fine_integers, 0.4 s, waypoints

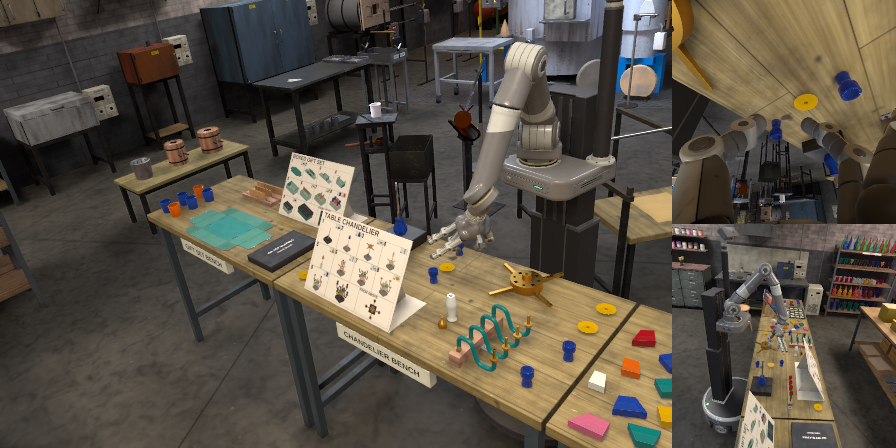R 412 11 990, -16 -40 -90, 88 -48 6, 43, tips 0 -34 176, 30 125 157, 0 32 178, -30 125 156. Base. Camera 1508 1206 1958, -40 -79 -46, -85 51 -14
41168,1140,99018,24345,14295,-5057,4283,0,-3431,17617,3034,12473,15701,0,3181,17836,-3034,12502,15648,0,0,0

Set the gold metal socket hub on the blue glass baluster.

32994,14334,97379,25318,13604,-4727,4279,0,-3423,17626,3034,12465,15711,0,3250,17842,-3034,12588,15601,0,0,1
